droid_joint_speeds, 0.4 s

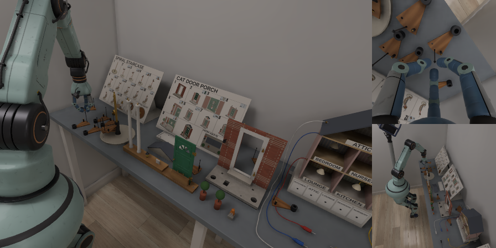R joints -44 34 101 -9 39 -54, 351 357 884, 1 1 -100, -25 97 0, 13, tips 0 -14 146, 13 7 147, -13 8 146. Torso joints 270. Base. Camera -152 -559 1418, 73 44 -52, 57 -82 10

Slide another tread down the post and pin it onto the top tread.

[0.01, 0.08, 0.01, -0.02, -0.09, 0.01, 0.91, 0.000, 0.000, 0.000, 0.000, 0.000, 0.000, 0.000, 0.000, 0.000, 0.000, 0.000, 0.000, 0.000]
